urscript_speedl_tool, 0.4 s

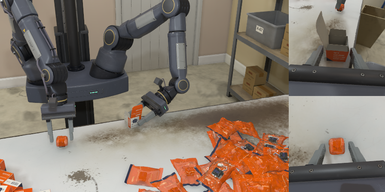R -285 691 1009, 6 96 -28, -98 1 -18, 56. L -31 704 1161, -77 40 -49, -54 0 84, 65. Camera 727, 0 46 89, 100 0 0

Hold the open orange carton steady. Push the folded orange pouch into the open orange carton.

speedl(in_tool([0.000, 0.000, 0.000, 0.00, 0.00, 0.00]), a=5) # right
rq_move(211) # right
speedl(in_tool([0.000, 0.001, -0.001, -0.01, 0.00, 0.00]), a=5) # left
rq_move(151) # left
